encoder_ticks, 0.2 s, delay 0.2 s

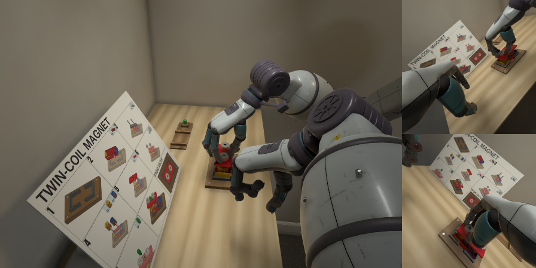R joints 36 34 -23 120 37 -82 11, 625 -161 90, 1 1 -100, 89 45 1, 18, tips 15 39 152, 34 76 154, 9 79 154. L joints 81 47 -81 137 35 -87 77, 520 59 153, 0 0 -100, -98 18 0, 29, tips 22 -24 154, 22 -92 155, 9 -54 92. Torso joints 525. Base. Camera 523 478 570, 22 -81 -54, -96 -27 0
2459,2435,1792,3414,2473,1111,2175,18,15,39,152,34,76,154,9,79,154,2975,2587,1122,3611,2448,1059,2922,29,22,-24,154,22,-92,155,9,-54,92,525,0,0,2048

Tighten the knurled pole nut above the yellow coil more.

2446,2398,1786,3442,2332,1050,2322,3,27,69,141,31,61,149,8,62,147,2975,2586,1122,3611,2447,1058,2923,29,22,-24,154,21,-91,155,9,-55,92,525,0,0,2048
